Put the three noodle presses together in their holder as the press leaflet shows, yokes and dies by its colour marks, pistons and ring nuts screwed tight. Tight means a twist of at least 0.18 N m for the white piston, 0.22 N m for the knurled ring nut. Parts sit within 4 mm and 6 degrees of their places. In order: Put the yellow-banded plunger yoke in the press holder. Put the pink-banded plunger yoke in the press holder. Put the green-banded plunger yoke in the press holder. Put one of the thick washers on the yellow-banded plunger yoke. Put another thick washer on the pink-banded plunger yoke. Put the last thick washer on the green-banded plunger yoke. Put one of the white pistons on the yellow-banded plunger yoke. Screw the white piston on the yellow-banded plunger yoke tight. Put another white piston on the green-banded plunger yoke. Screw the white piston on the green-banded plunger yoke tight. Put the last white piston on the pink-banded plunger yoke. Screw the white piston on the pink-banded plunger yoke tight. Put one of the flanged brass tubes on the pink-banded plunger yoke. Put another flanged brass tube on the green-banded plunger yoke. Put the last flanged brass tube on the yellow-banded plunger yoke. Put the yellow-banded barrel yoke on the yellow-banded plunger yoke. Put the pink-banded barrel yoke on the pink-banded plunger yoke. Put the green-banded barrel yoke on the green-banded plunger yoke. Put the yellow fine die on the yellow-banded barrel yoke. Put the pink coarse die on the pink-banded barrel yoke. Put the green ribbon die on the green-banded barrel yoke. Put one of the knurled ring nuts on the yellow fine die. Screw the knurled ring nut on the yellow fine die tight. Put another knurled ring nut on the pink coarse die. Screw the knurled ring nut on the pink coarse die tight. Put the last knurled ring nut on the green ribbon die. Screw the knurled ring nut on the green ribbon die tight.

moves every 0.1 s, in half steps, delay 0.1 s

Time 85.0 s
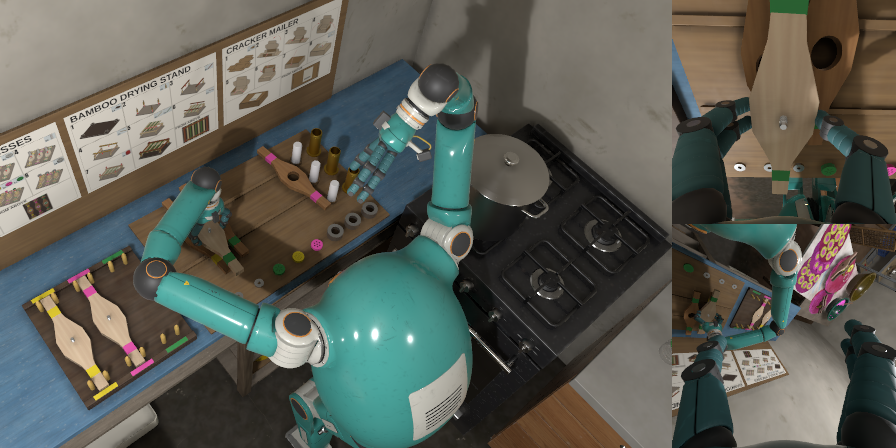C556 R552741433448574458496448414126t500425646i512574647m488574647e611753498 L468878478500600500577500564065t500541645i512459647m488459647e451815405

L438486418500498500500e491480411
L438486418e496482415
L434486415
L436490414
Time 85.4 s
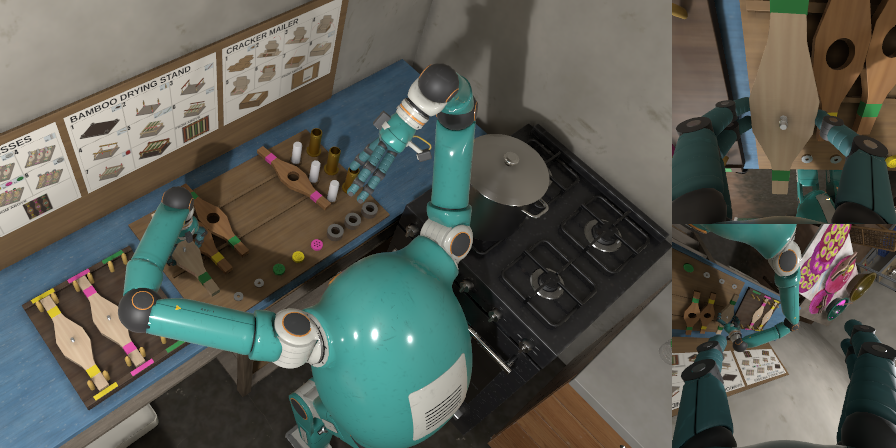C556 R552741433448574458496448414126t500425646i512574647m488574647e611753498 L453875459500600501577500564065t500541645i512459647m488459647e449811385

L436486416498498499500
L438488421
L441490426
L456502443499498502500
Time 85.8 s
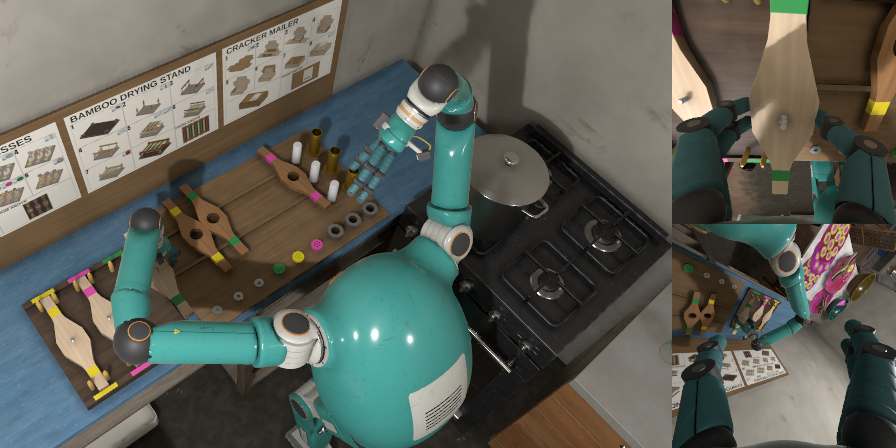C556 R552741433448574458495448414126t500425646i512574647m488574647e611753498 L439872441501600500576499565065t500541645i512459647m488459647e451809367

L471514462
L486512482
hold
hold
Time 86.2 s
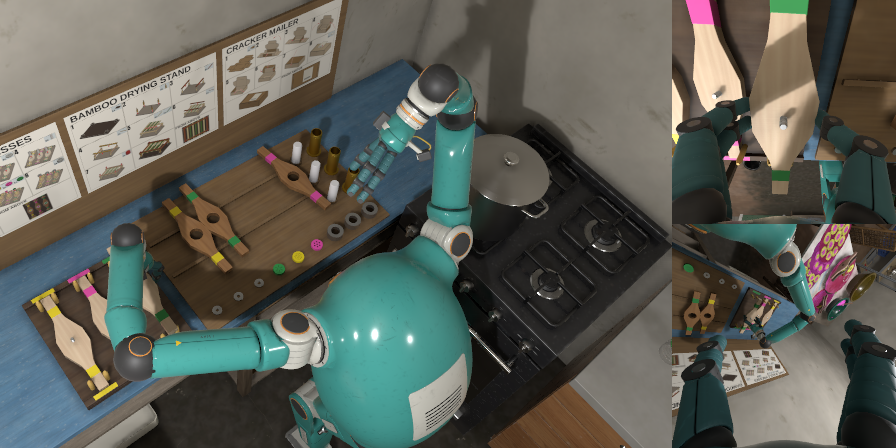C556 R552741433448574458495448414126t500425646i512574647m488574647e611753498 L432874431500600500576500565065t500541645i512459647m488459647e453808361

hold
hold
L500512503
L500526503
L500534500
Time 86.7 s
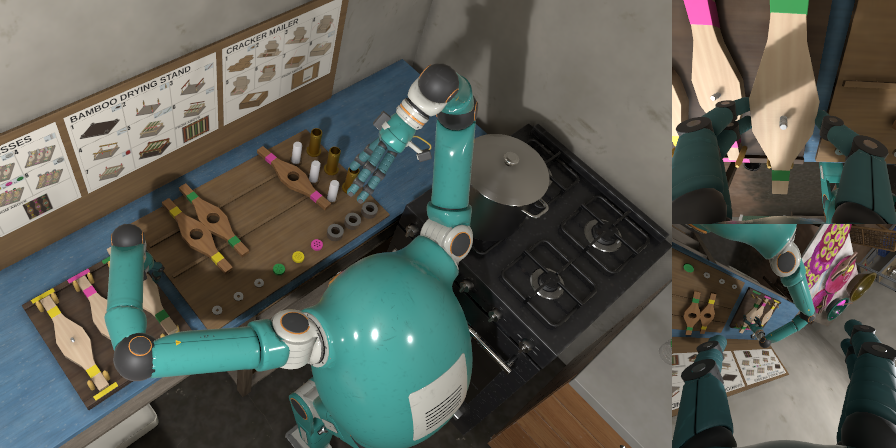C556 R552741433448574458495448414126t500425646i512574647m488574647e611753498 L432876432500600500576500565065t500541645i512459647m488459647e453809361

L500534500502500501500
L500538500
L500542500
L500544500
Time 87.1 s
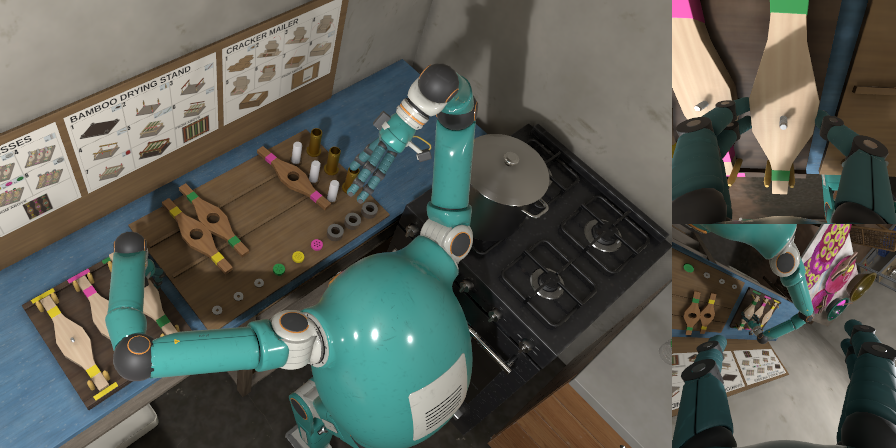C556 R552741433448575458495448414126t500425646i512574647m488574647e611753498 L432884432499600500576500565065t500541645i512459647m488459647e452811361

L500540500e498504506
L501524498
L500506500
hold
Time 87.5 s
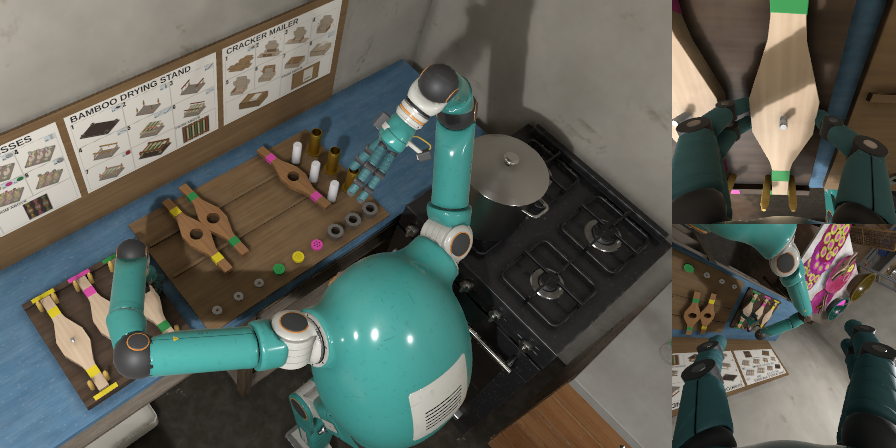C556 R552741433448575458495448414126t500425646i512574647m488574647e611753498 L432890432499600500576500565065t500541645i512459647m488459647e451812363

hold
Lt500486498i500512499m500512499
Lt500495500i500504500m500504500
Lt500501500i500499500m500499500
Lt500502500i500498500m500498500
Lt500503500i500497500m500497500
Lt500503500i500497500m500497500
Li500497500m500497500
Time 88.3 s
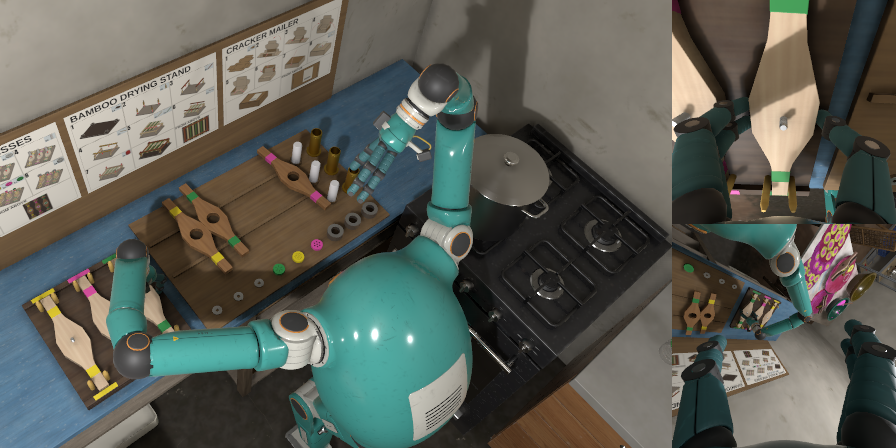C556 R552741433448574458495448414126t500425646i512574647m488574647e611753498 L432891432499600500576500565070t500544646i512457646m488457647e451812363

Li500497500m500497500
Li500497500m500497500
Lm500497500
L500498500
L500478500i500498500
L500458500t500501500i500501500m500501500
L500452500
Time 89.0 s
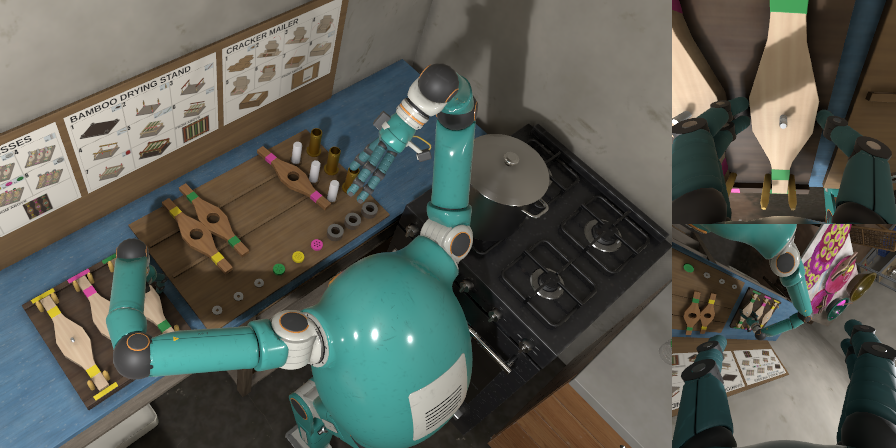C556 R552741433448575458495448414126t500425646i512574647m488574647e611753498 L432889432499600500576500565075t500546646i512453646m488453647e452812362

L500458500
L499476502m500501500
L499492502
hold
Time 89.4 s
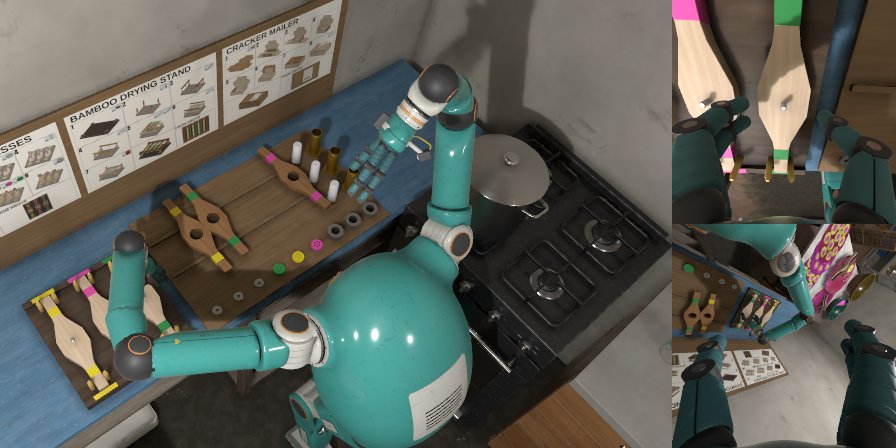C556 R552741433448574458496448414126t500425646i512574647m488574647e611753498 L432880432499600500576500565075t500546646i512454646m488454647e452810361

L500500500
hold
Lt500504501i500496501m500496501
Lt500514502i500487502m500487502
Lt500522501i500480501m500480501
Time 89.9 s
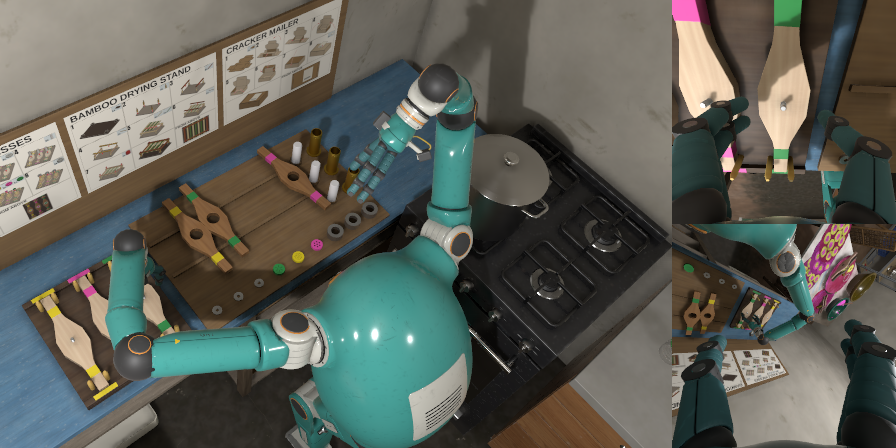C556 R552741433448575458495448414126t500425646i512574647m488574647e611753498 L432880432499600500576500565080t500549646i512452647m488452647e452810361

Lt500520500i500481500m500481500
Lt500514498i500486498m500486498
Lt500508498i500491498m500491498
Li500495499m500495499
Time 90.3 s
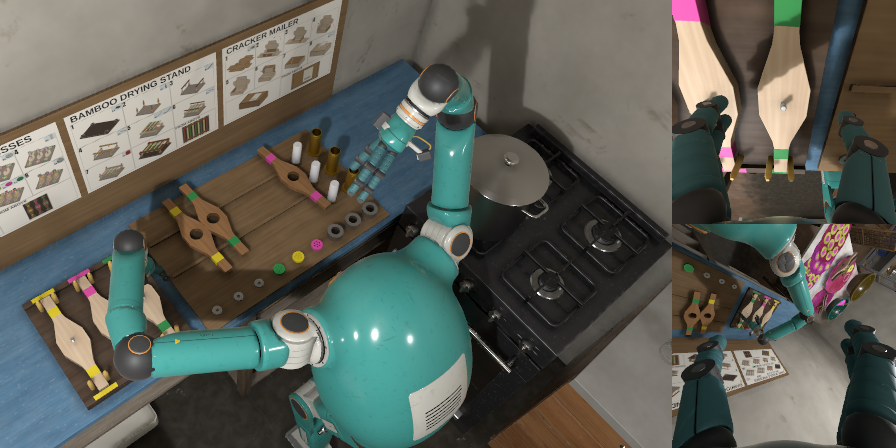C556 R552741433448575458495448414126t500425646i512574647m488574647e611753498 L432880432499600500576500565125t500572646i512430647m488430647e452810361

hold
L503500500t500495500i500505500m500505500
L520496498500504500500t500487500i500512500m500512500
L540494498500510500500t500488500i500512500m500511500
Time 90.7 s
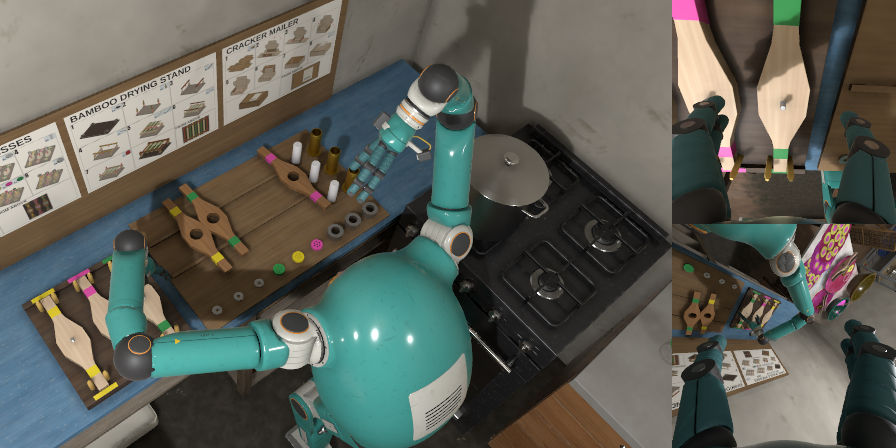C556 R552741433448575458495448414126t500425646i512574647m488574647e611753498 L433880432499600500576500565124t500571646i512430647m488430647e452810361

L562496498500514500500t500491500i500511500m500511500
L581500498500516500500t500493500i500511500m500511500
L591502495500518497500t500495500i500511500m500511500
L594504497500520497500t500495500i500511500m500511500
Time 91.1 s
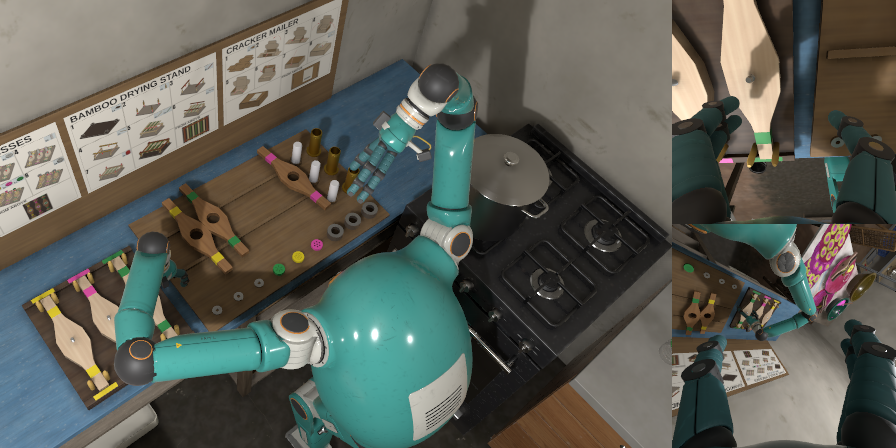C556 R552741433448574458495448414126t500425646i512574647m488574647e611753498 L448880431499600500583501556096t500558646i512445647m488445647e453808358

L594506497500520500500t500494500i500511497m500511497
L592506496500520500500t500492500i500511492m500511493
L588506495500518497500t500491500i500513486m500513487
L581508498500516497500t500491497i500512487m500512487e494498523
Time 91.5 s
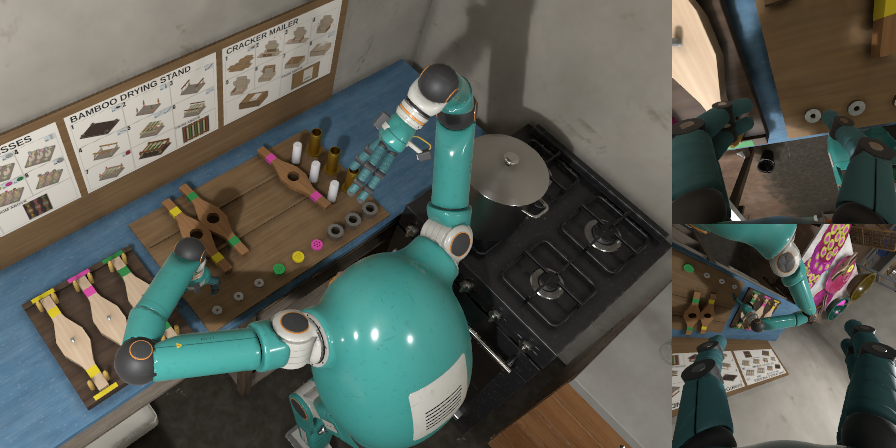C556 R552741433448575458495448414126t500425646i512574647m488574647e611753498 L468881430499600500590501543073t500551646i512461641m488460642e453808359

L560516499500512497500t500491493i500510492m500511491
L534520499500508497500t500491490i500503497m500503496
L516516500t500488487i500503499m500502499
Lt500489490m500502500
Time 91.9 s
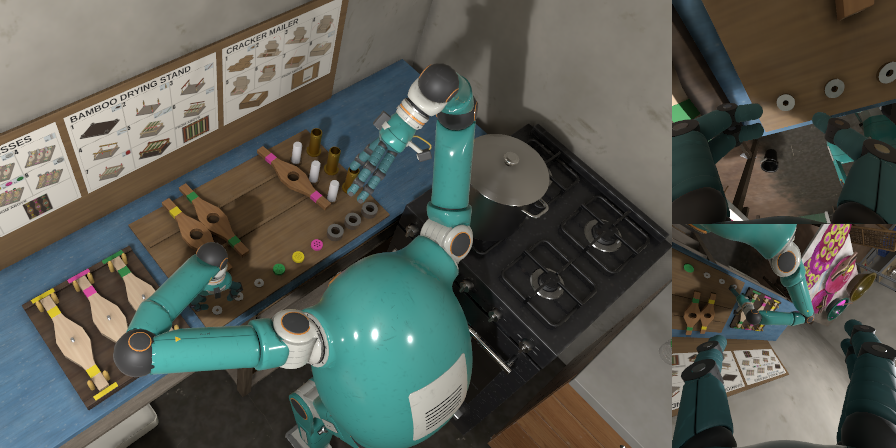C556 R552741433448575458495448414126t500425646i512574647m488574647e611753498 L480884430500600500593500536050t500538637i512471631m488471631e452809363

L500500500500500500500t500492494i500502500
Lt500501503i500503499m500503499
Lt500506504i500501500m500501500
Lt500501499
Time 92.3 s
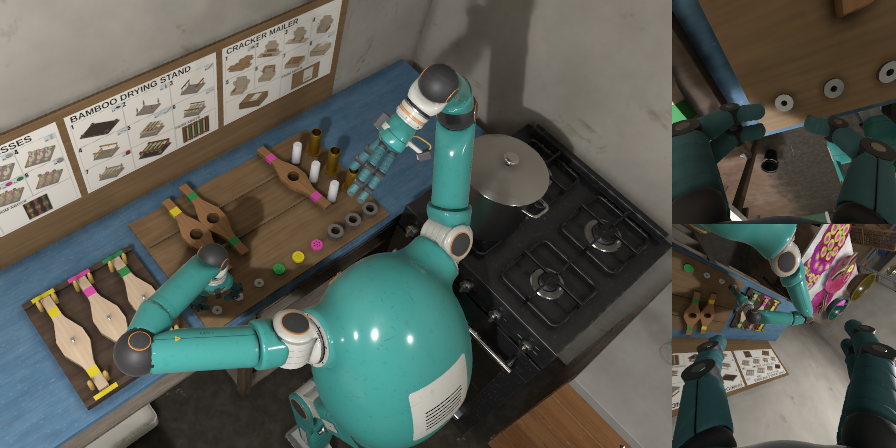C556 R552741433448575458495448414126t500425646i512574647m488574647e611753498 L480885430500600500593500536040t500531632i512474630m488474630e452809363

Lt500497496
Lt500496497
L501510498t500497499
L503526500
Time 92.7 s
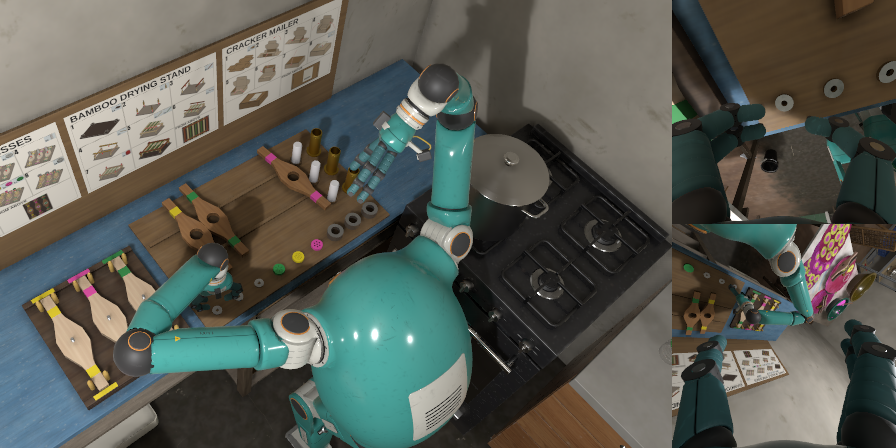C556 R552741433448575458495448414126t500425646i512574647m488574647e611753498 L480885430500600500593500536039t500529629i512474631m488474631e452809363

L504538498
L504544498t500499500
L503542500
L500536500
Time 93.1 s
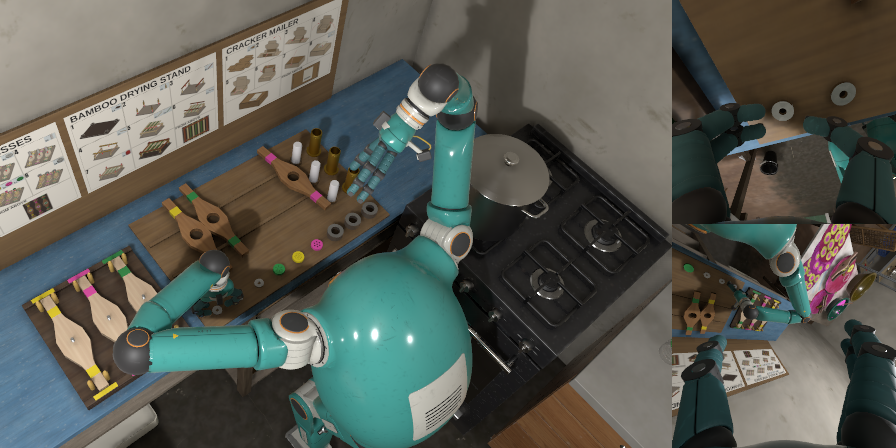C556 R552741433448575458495448414126t500425646i512574647m488574647e611753498 L481893430500600500594500535037t500528629i512474631m488474631e451812365

L500524500
hold
hold
hold
Lt500496500i500504500m500504500
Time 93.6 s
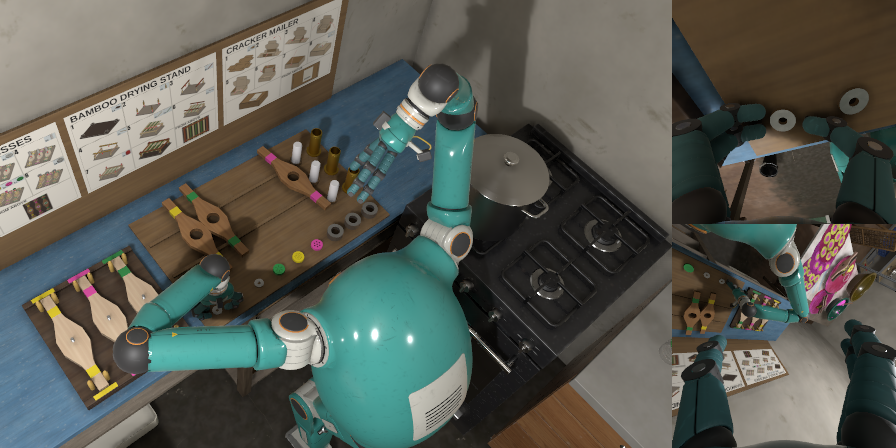C556 R552741433448575458495448414126t500425646i512574647m488574647e611753498 L480897430500600500593500536037t500528629i512474630m488474630e450815366

Lt500495500i500505500m500505500
Lm500505500
Lt500497500i500504500m500505500
Lt500498500i500504500m500505500
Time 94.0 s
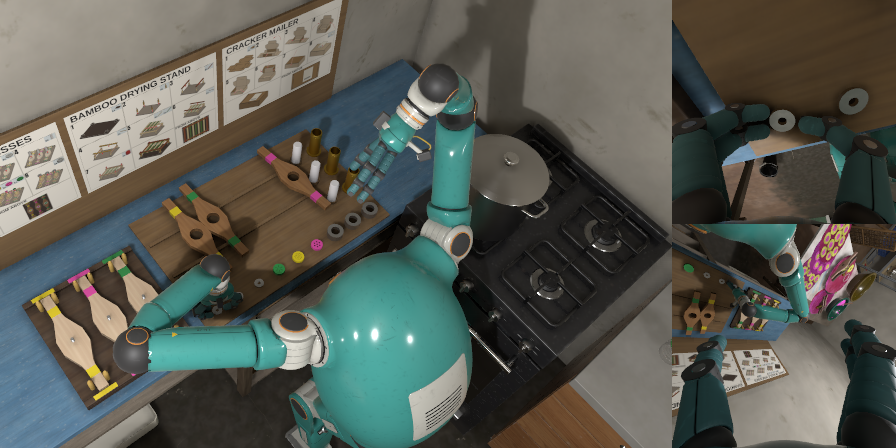C556 R552741433448575458495448414126t500425646i512574647m488574647e611753498 L481897430500600500593500536028t500523629i512478630m488479630e450815367

Lt500497500i500504500m500505500
Lt500497500i500504500m500505500
Lt500496500i500504500m500505500
Lt500496500i500504500m500505500
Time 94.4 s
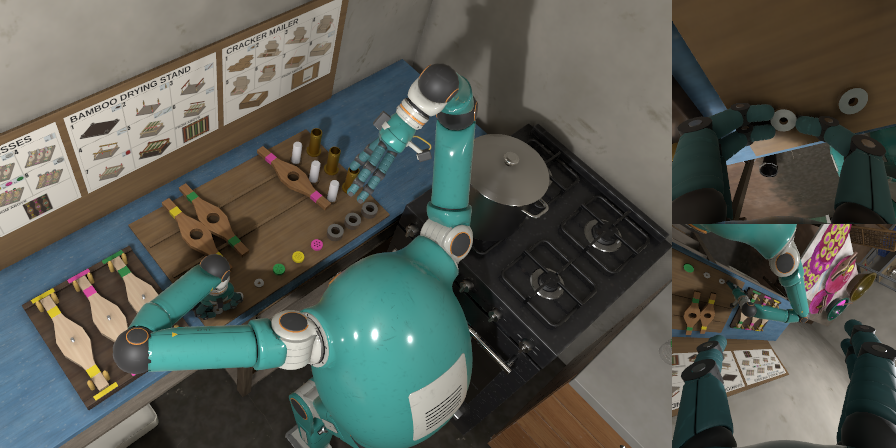C556 R552741433448574458495448414126t500425646i512574647m488574647e611753498 L481897430500600500593500535020t500520629i512483630m488484630e450815366

Lt500501500i500500501m500501500
Lt500499499i500501500m500501499
Lt500497498i500502499m500502498
hold
L500494500t500496499i500503499m500503499
L500486500
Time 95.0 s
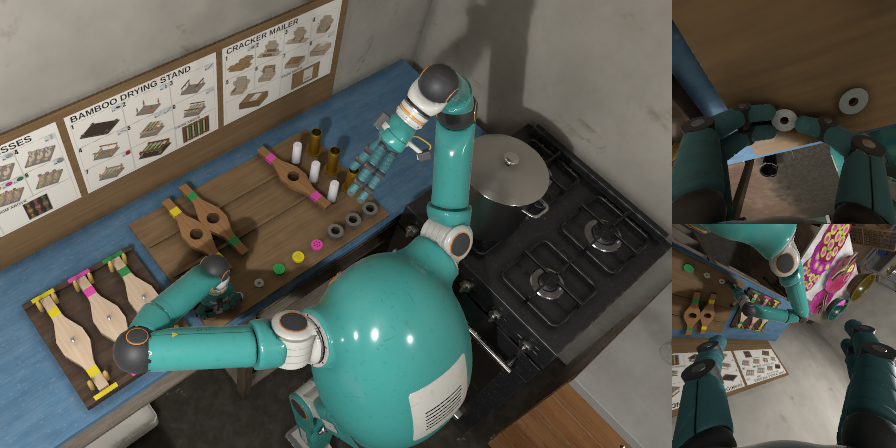C556 R552741433448575458495448414126t500425646i512574647m488574647e611753498 L481897430500600500593500536018t500520629i512484630m488485630e450815366

L496472499
L488462496
L464450487
L439444480
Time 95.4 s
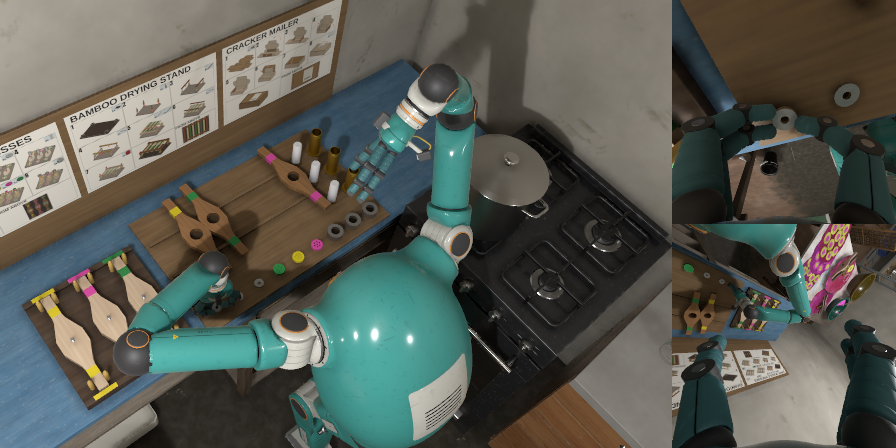C556 R552741433448574458495448414126t500425646i512574647m488574647e611753498 L479892429500600500594500535018t500519630i512484631m488485631e451812364

L426440475
L418444471
L412460469
L405478469
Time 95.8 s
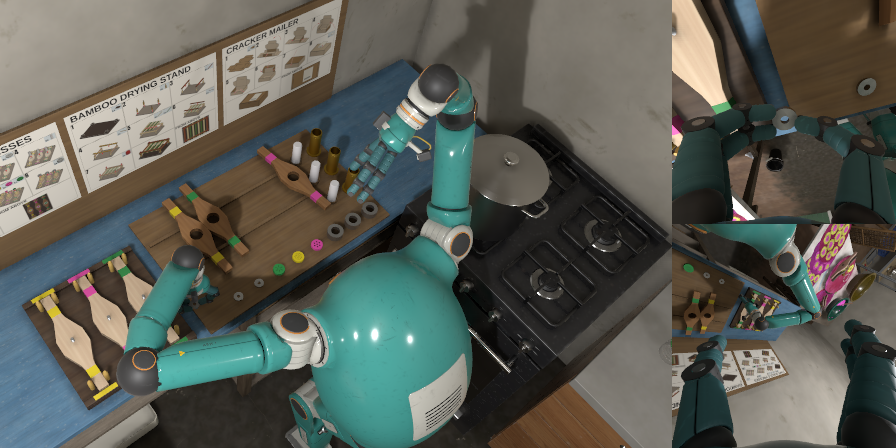C556 R552741433448574458496448414126t500425646i512574647m488574647e611753498 L464879424500600500593500535018t500519630i512484631m488485631e457806351

L402494466
L400500465
L400502465
L400504465
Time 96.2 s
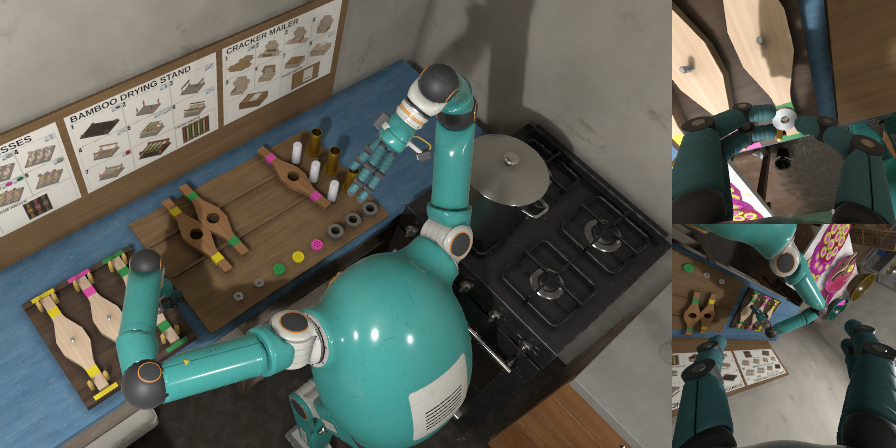C556 R552741433448574458495448414126t500425646i512574647m488574647e611753498 L443876416501600500593499536018t500519630i512484631m488485631e460804346

L402504466
L402504466
L400504465
L400502465
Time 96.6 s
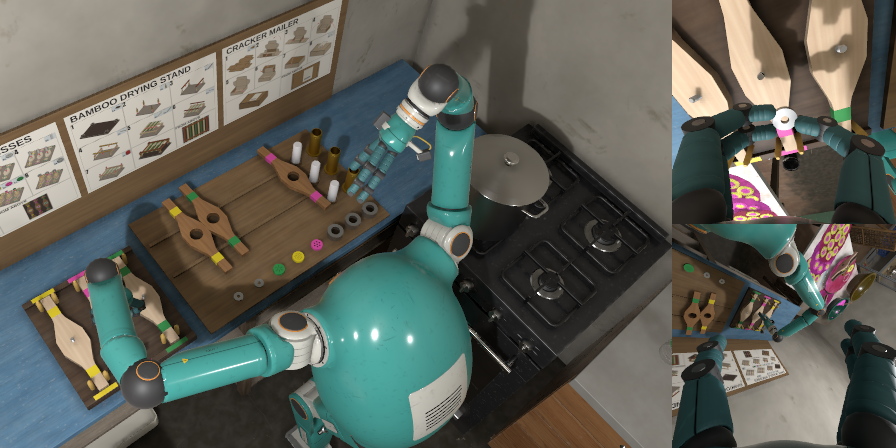C556 R552741433448574458495448414126t500425646i512574647m488574647e611753498 L421877409501600500593499535018t500519630i512484631m488485631e459806347

L404502467e482510532
L411506471500500503500
L430512478
L458522485
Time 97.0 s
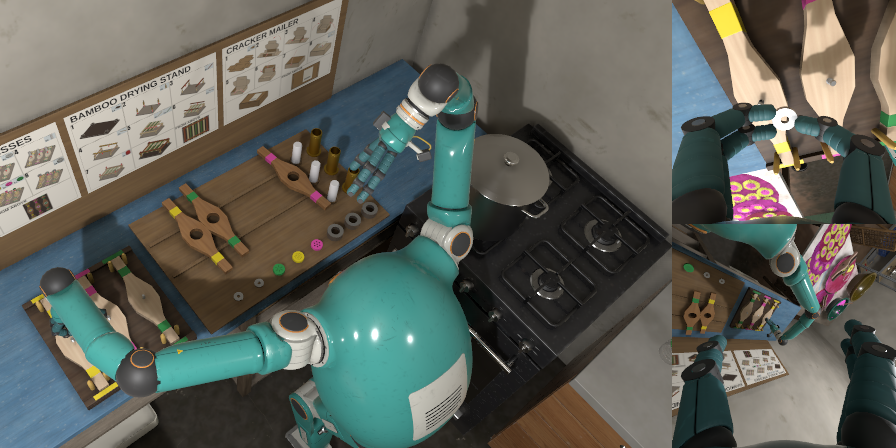C556 R552741433448575458495448414126t500425646i512574647m488574647e611753498 L399877401501600500593499536018t500519630i512484631m488485631e455808354

L482514494
L496504499
hold
L500500500
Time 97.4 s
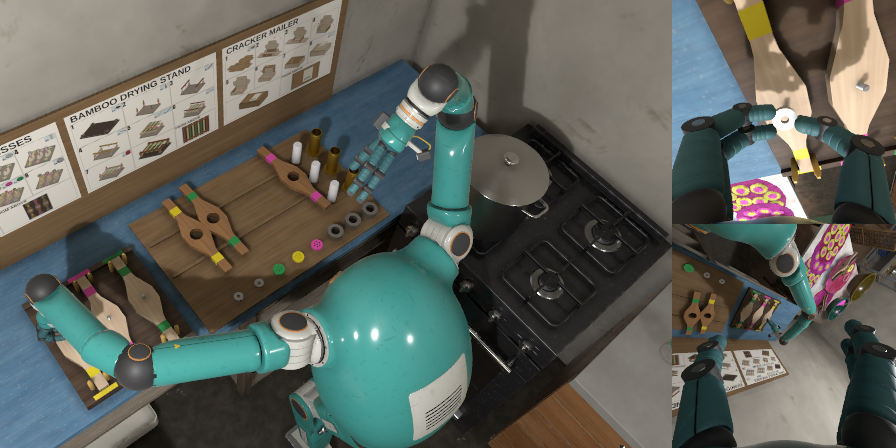C556 R552741433448575458495448414126t500425646i512574647m488574647e611753498 L394880399500600500593500536018t500519630i512484631m488485631e454811357

L500502500
L502508497502500497500
L504516495505500491500
L502518494506500489500
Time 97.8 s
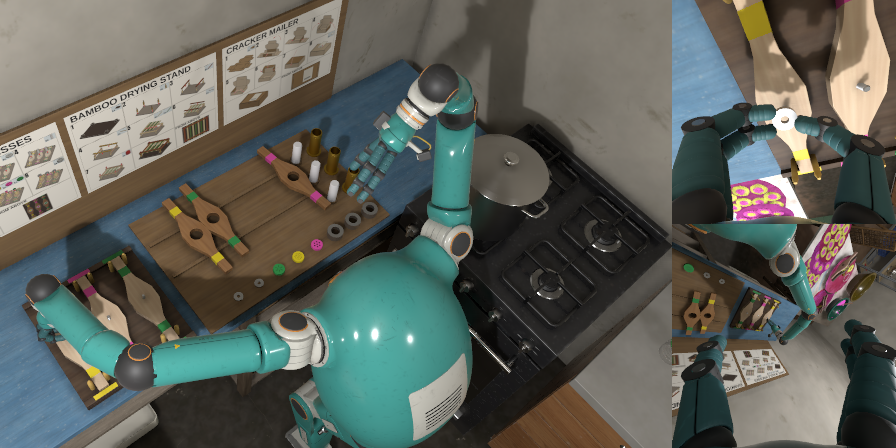C556 R552741433448574458495448414126t500425646i512574647m488574647e611753498 L394881399501600501593499535018t500519630i512484631m488485631e454811356

L504518495507500491500
L502518497
L501520498501500498500
L500524500
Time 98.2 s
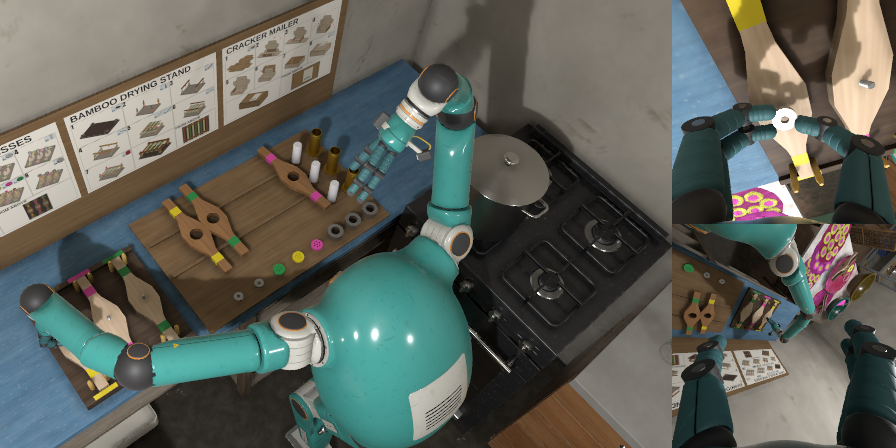C556 R552741433448575458495448414126t500425646i512574647m488574647e611753498 L395885398507600505593491535018t500519630i512484631m488485631e453813357

L500524500
L500514500
hold
hold
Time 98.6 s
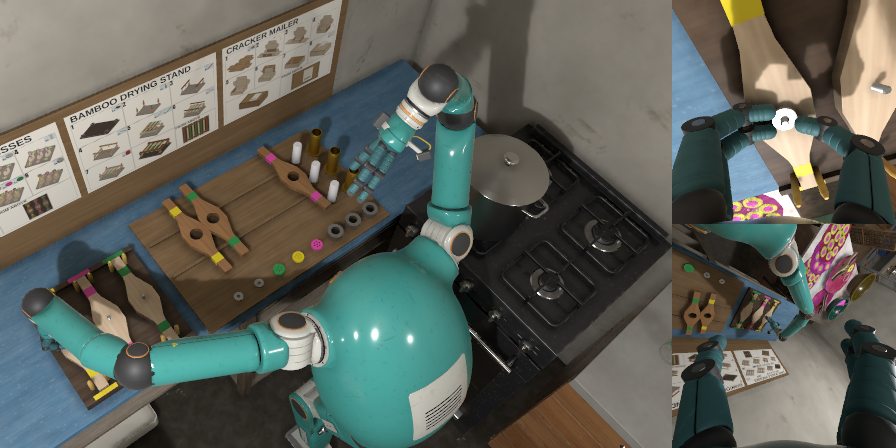C556 R552741433448575458495448414126t500425646i512574647m488574647e611753498 L395889398508600505593491535018t500519630i512484631m488485631e452814358

Lt500498498
Lt500499500i500501500m500501500
Lt500501500i500499500m500499500
Lt500502500i500497500m500497500
Lt500504500i500496500m500496500
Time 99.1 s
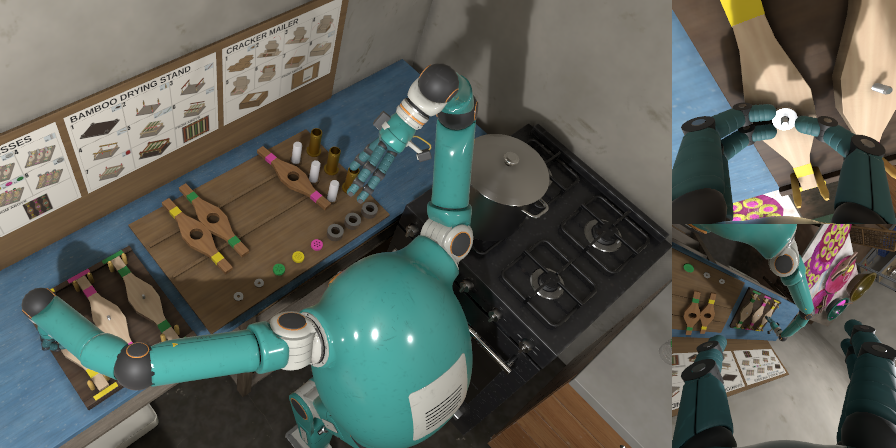C556 R552741433448575458495448414126t500425646i512574647m488574647e611753498 L395890398508600505593491535018t500520630i512484631m488485631e452814358

Lt500508501i500490500m500489500
hold
Lt500504500
Lt500501499
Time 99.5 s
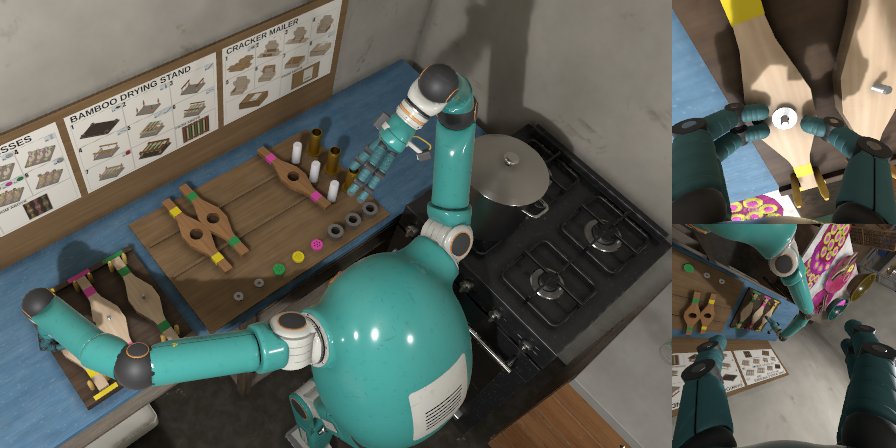C556 R552741433448575458495448414126t500425646i512574647m488574647e611753498 L395889398508600505593491535034t500527631i512476631m488476631e452814358

hold
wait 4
L500496500
L500474500
L505452504
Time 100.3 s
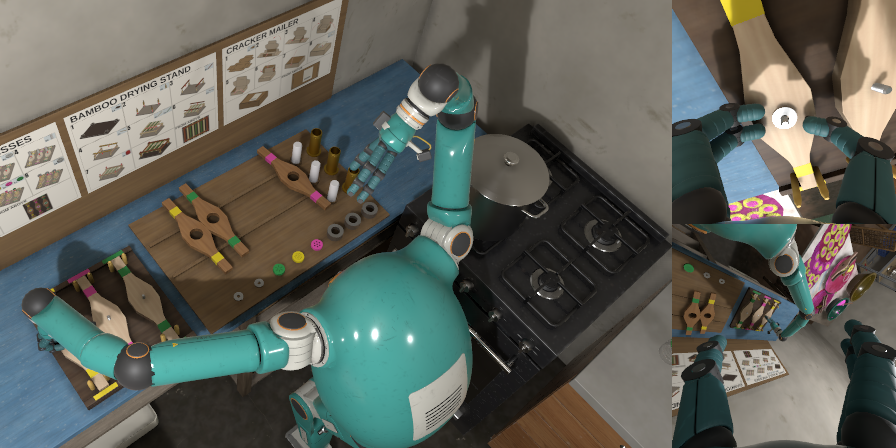C556 R552741433448575458495448414126t500425646i512574647m488574647e611753498 L395889398508600505593491535037t500528630i512473631m488474631e452814358

L530450514
L557460525
L580478535499500502500
L595494541
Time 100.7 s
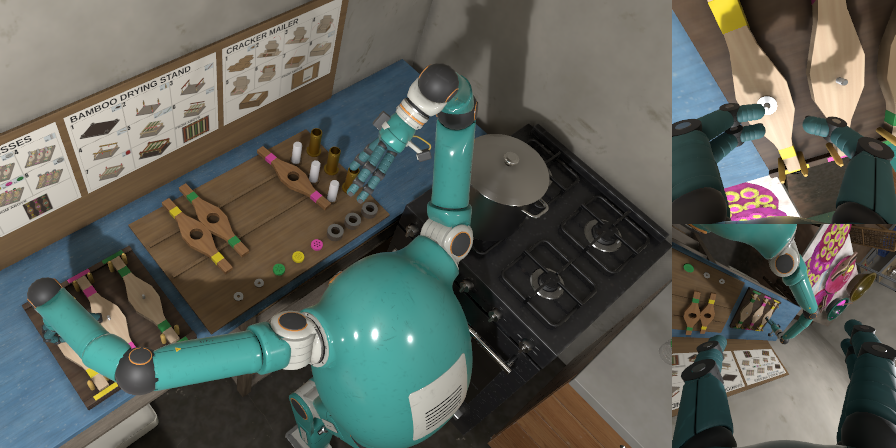C556 R552741433448575458495448414126t500425646i512574647m488574647e611753498 L401880401507600505593491535037t500528630i512473631m488474631e455809353

L601500544497500500500
L598500544
L598502544499500502500
L599502542
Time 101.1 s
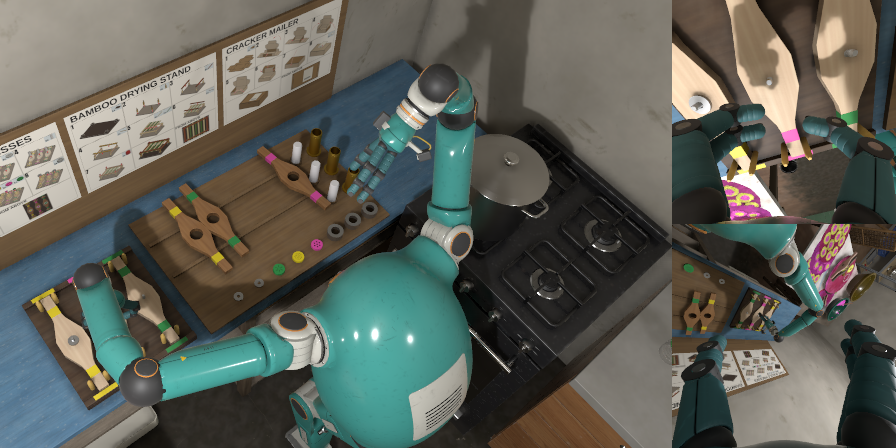C556 R552741433448575458495448414126t500425646i512574647m488574647e611753498 L423879410505600503593494535037t500528630i512473631m488474631e459806347

L599504542500500500500
L598504544499500502500
L599504545
L601504544497500500500e483506535
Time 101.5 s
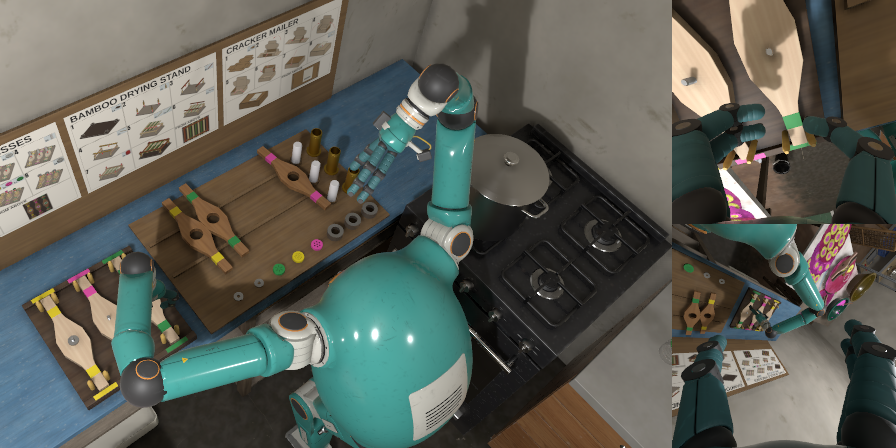C556 R552741433448575458495448414126t500425646i512574647m488574647e611753498 L444880420503600502593496535037t500528630i512473631m488474631e459805348

L597504541e481504541
L598502544499500502500
L598504544
L598504544499500502500
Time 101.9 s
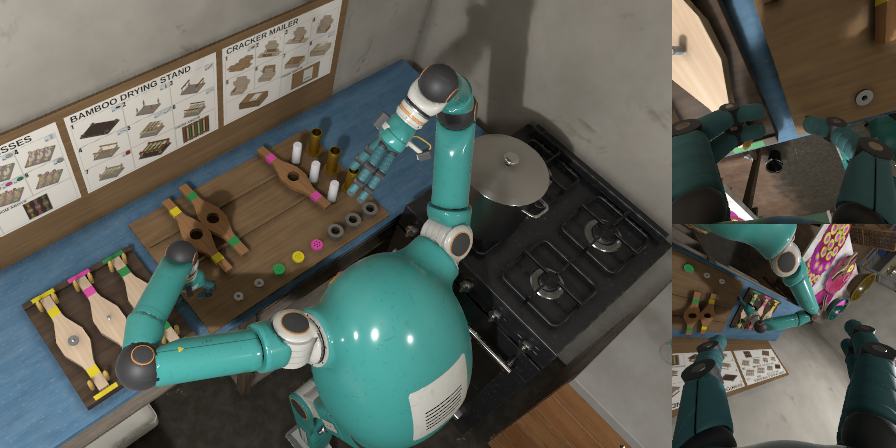C556 R552741433448575458495448414126t500425646i512574647m488574647e611753498 L466881430502600501594498535037t500528630i512473631m488474631e454807357

L595504541
L590506538499500502500
L569514529
L544520519e495512552
